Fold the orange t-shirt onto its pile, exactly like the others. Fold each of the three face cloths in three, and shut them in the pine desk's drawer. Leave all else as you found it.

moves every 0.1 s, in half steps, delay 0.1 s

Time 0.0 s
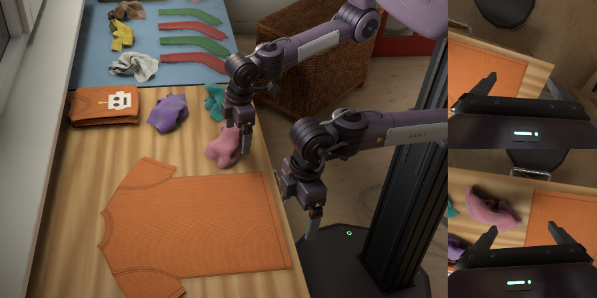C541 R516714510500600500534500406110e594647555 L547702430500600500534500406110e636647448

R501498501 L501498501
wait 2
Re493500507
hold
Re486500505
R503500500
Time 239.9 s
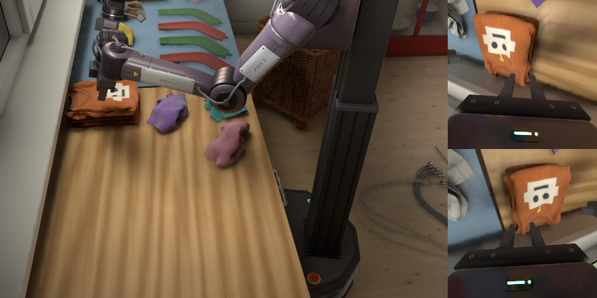C541 R412706595479591464514466407031e497631643 L418706549469591529514534407031e511672507

R490506493498502504497 L487506507500500503497
R476514484497504508493 L473514512500498508493
R472518476498504510500 L467516512500496511500
R474516478498504510489 L470518512501496510489
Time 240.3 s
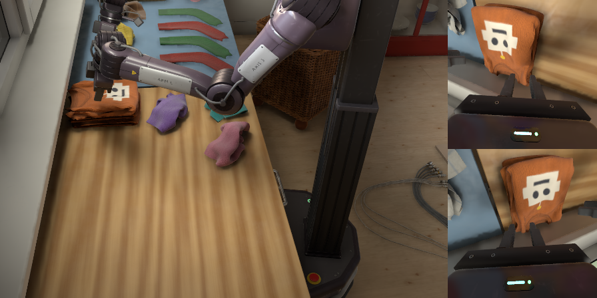C541 R407709593474589463513465407024e496632640 L413709551465589528514535407024e509671502

R477516481497504511500 L473516512501496510500
R479518484497504511496 L477516511500496511496
R481516485498504510500 L477516508500496511500
R481516485497504508496 L477516508500496511496
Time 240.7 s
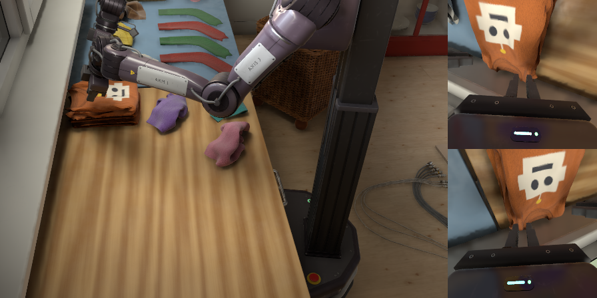C541 R402713589467586462513464408016e496635637 L407713554459587527514535408016e507670499

R483516488495504510500 L480516508501496513500
R486516488497504511497 L484516507500498511497
R488514493498506510500 L487516504501496510500
R490516493497504508500 L486514502501496510500
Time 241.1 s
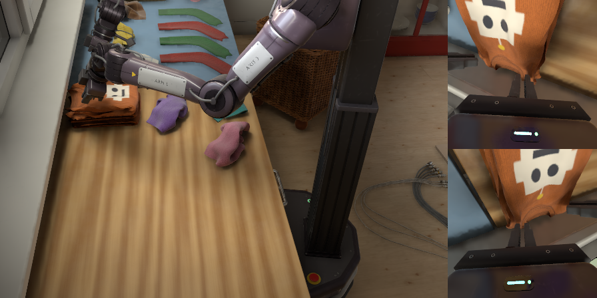C541 R398717587460583461513463408008e496638634 L403717555451583526513536408008e507670497

R492516494498502507500 L489518500
R492516494 L489516500500500503500
R492518494 L492518500
R493516496 L493518498
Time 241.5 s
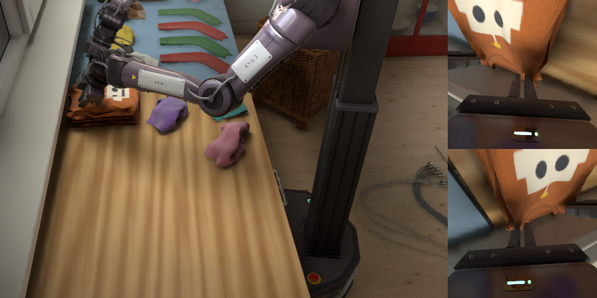C541 R395722585457581461513463408008e495640628 L399722555448581526513537408008e505669497

R497512497 L496514498
R500508500 L497510500
R504506504 L500506497
R505504506 L503504494
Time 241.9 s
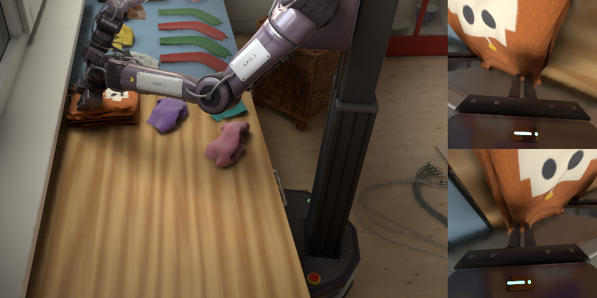C541 R393724585457581461513463408008e493639622 L398724555448581526513537408008e504668497

R507502507 L505504490
R507500510 L505504487
R505498511 L503504486
R505498509 L503504486
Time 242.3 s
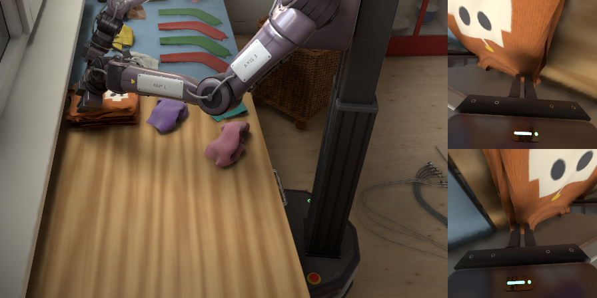C541 R393725588457581461513463408008e493639620 L398725554448581526513537408007e505668497

R508496509 L503504486
R510496507 L505504487
R508498506 L506504492
hold
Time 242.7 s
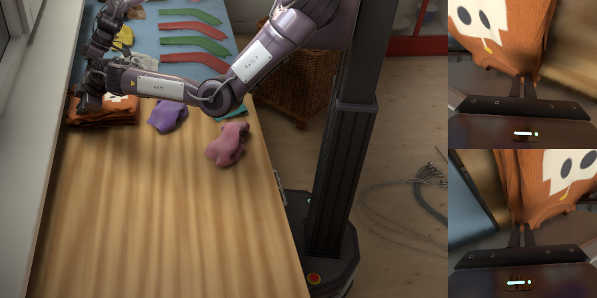C541 R393726590457581461513463408008e493639620 L398725552448581526513538408008e505669495

hold
hold
hold
hold
R508496503 L504502493
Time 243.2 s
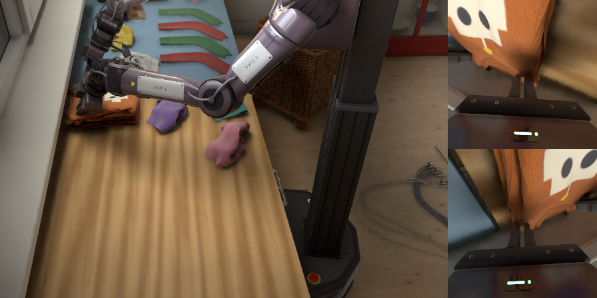C541 R392726589457581461513463408008e492639618 L398725552448581526513537408008e506669495

R508494506e500498506 L505500490
R511482506e502498537 L507490490
R514472506e506496550 L510476493
R517466506 L511468498
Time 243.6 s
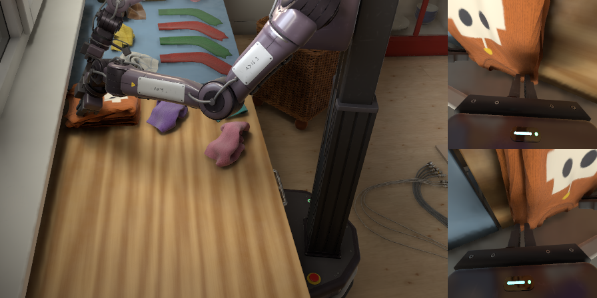C541 R393724591457581461513463408008e493638623 L399724550448581526513537408008e506669494

R520466503499500499500 L514468500
R525474501496498496500 L521478505503502497500
R530486494496496493500 L525488509507504493500
R539494488496496490500 L531492518509504492500e503502509
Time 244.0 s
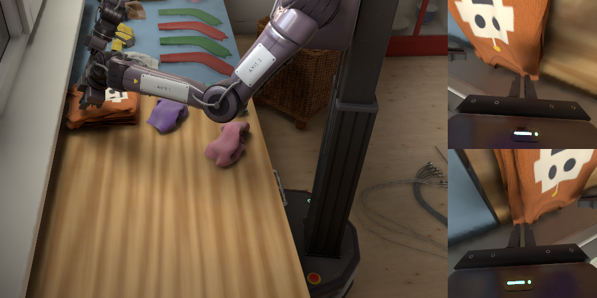C541 R397718591459582460513461409008e496637634 L403718550449582527513538409008e508671493

R544494486495496489500 L536494524509504492500
R546496484493496490500 L539496527509504492500
R546496484493494490500 L539496527509504492500
R540496487493494490500 L532496522509504492500
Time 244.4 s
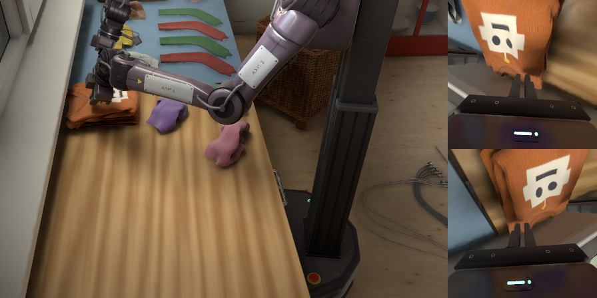C541 R405717588466583455512457411008e498638639 L410717556455583534513544411008e511673495

R530498488495496491500 L524498513507504493500
R520504492497498494500 L518506508503504494500
R513510496 L513512505
R510518499 L508518503
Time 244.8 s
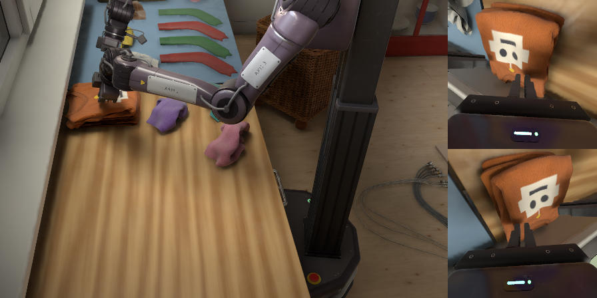C541 R410718586472583452512453412008e499639641 L415718559460583539512546412008e513674497

R508522500 L508524500
R507520499 L506522500
R507516499 L504516499
R504510502 L504508496
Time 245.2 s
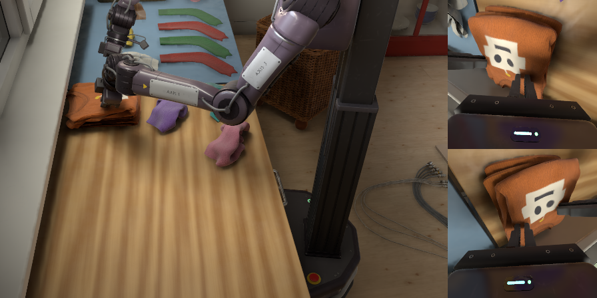C541 R411723586472583452512453413008e500641640 L416723559460583538512546412008e514675497

R503504506 L503504492
R502500511 L502502487
R501500516 L505502485
R501500516 L505500482
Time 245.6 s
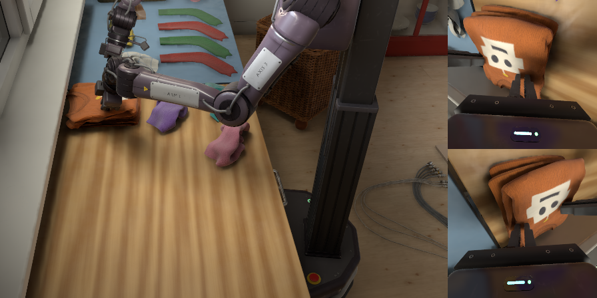C541 R411724588472583452512453413008e500642640 L416724558460583539512546412008e515675496

R501500513 L505500482
R503498509
L503500494
hold
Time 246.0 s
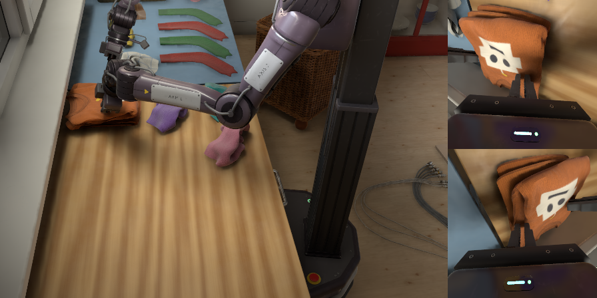C541 R411724591472583452512453413008e500641640 L416724555460583539512546412008e516675494

hold
hold
R504488502500500500505 L504488496501498501505
R507476504500498500504 L507478493501498501504
R511466509 L512468492
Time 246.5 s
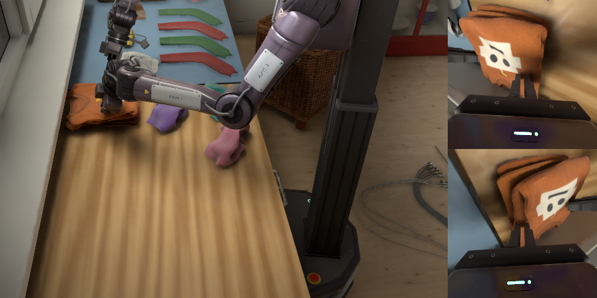C541 R411724591472583452512453413008e500641641 L416724555460583539513547412008e516676494

R514462509501500499508 L516462493501500499505
R517464509504498496500e497478514 L519462494499502496500
R517466509507496493507e493472507 L519466494493504493507
R521470511510496493500e493476504 L520470495492504491500e480490519
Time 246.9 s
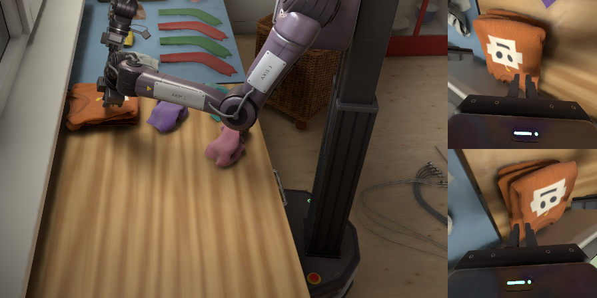C541 R414716594474585453513455412019e501636647 L420716553462584538513546412012e517677496

R524472511510496493504 L524472497493504490511
R528472512510496493500 L530472494492504488500
R529472511510496493500 L530474494493504490500
R518484508 L520484498496502496500e479486501
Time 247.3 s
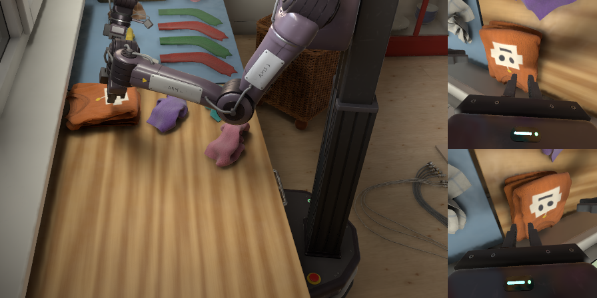C541 R418710596479589458513460409023e501633649 L424710552468588534513540409023e515676501

R507494502 L508494500e470482462
L502498496499500499500e465478448
Le465474448
Le469472449
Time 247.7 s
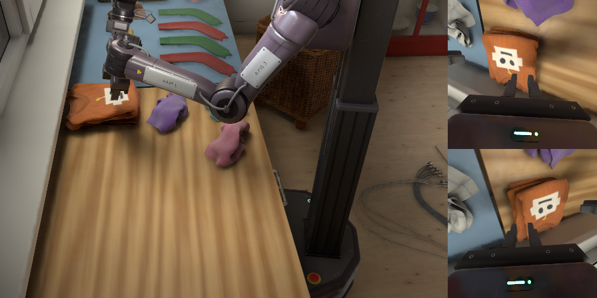C541 R420709597481590461513462408023e502632650 L427709552470590532514538408023e511673496

Le469468452
Le469466452
Le469464455
Le470460459
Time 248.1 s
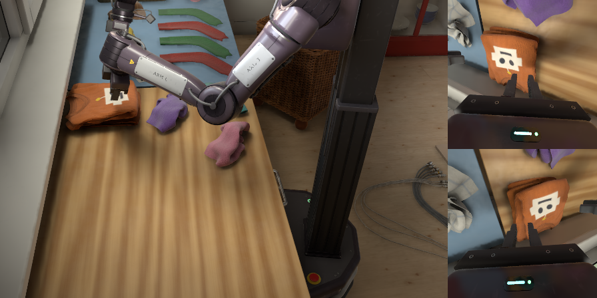C541 R420708597481590460513462408023e502632650 L427709552470590532514538408023e505666485

Le471458464
Le470456468
Le471454472
Le472452476
